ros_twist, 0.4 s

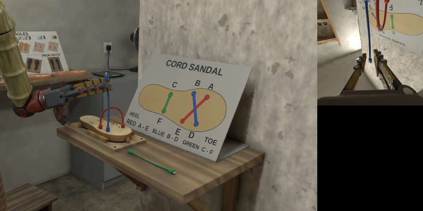R 569 122 187, 56 -77 31, 81 58 -4, 25. Camera -31 -711 407, 69 67 -26, 71 -71 4

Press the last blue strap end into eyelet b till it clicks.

twist: {linear: {x: 0.004, y: -0.004, z: 0.002}, angular: {x: 0.00, y: 0.00, z: 0.00}}
gripper: {position: 0.001}
